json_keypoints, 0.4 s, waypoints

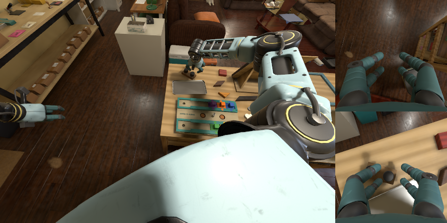R 578 -491 79, 30 -39 -87, -78 -62 1, 40, tips 19 -28 131, 19 28 131, -19 29 131, -19 -28 131. L 543 300 166, 40 -13 -90, -31 -95 0, 32, tips 19 24 131, 19 -23 131, -19 -24 131, -19 24 131. Base. Camera 112 -31 604, 42 -23 -88, -47 -88 0
{"right": {"points": [542.7, -444.5, 183.9, 602.0, -472.1, 78.9, 554.7, -509.8, 79.5], "thumb": [18.6, -28.3, 131.0], "index": [18.6, 28.4, 130.7], "middle": [-18.6, 28.8, 130.8], "ring": [-18.6, -28.2, 130.5]}, "left": {"points": [494.1, 316.0, 274.2, 534.6, 275.5, 165.6, 550.8, 324.5, 165.6], "thumb": [18.6, 24.4, 131.1], "index": [18.6, -23.4, 130.9], "middle": [-18.6, -23.9, 130.9], "ring": [-18.6, 23.9, 130.9]}, "base": [0.0, 0.0, 0.000]}

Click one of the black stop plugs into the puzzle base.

{"right": {"points": [548.1, -450.7, 173.0, 612.5, -470.3, 69.2, 570.5, -514.0, 69.0], "thumb": [18.6, -28.7, 130.7], "middle": [-18.6, 29.1, 130.8]}, "left": {"points": [493.5, 315.7, 274.2, 534.2, 275.3, 165.7, 550.3, 324.3, 165.7], "thumb": [18.5, 24.6, 131.2], "index": [18.6, -23.4, 131.0], "middle": [-18.6, -24.7, 131.1], "ring": [-18.6, 24.7, 131.2]}, "base": [0.3, 0.2, 0.000]}
